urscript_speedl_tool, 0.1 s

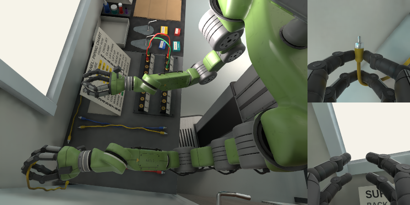R -247 661 360, -99 -10 -4, -6 21 98, 22, tips 19 -19 147, 18 19 147, -18 19 147, -18 -19 147. L -345 588 40, -100 4 -8, 9 58 -81, 6, tips 19 11 145, 18 -11 145, -18 -3 145, -18 5 146. Base. Camera 1776, 3 92 39, 100 -3 0

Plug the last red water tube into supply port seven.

speedl(in_tool([0.006, -0.002, -0.001, 0.00, 0.00, 0.00]), a=5) # right
rq_move(210) # right
set_thumb([0.000, 0.000, 0.000]) # right
set_index([0.000, 0.000, 0.000]) # right
set_middle([0.000, 0.000, 0.000]) # right
set_ring([0.000, 0.000, 0.000]) # right
speedl(in_tool([0.003, -0.008, -0.001, 0.02, -0.03, 0.05]), a=5) # left
rq_move(255) # left
set_thumb([0.000, 0.000, 0.000]) # left
set_index([0.000, 0.000, 0.000]) # left
set_middle([0.000, 0.000, 0.000]) # left
set_ring([0.000, 0.000, 0.000]) # left
set_base([0.000, 0.000, 0.00])
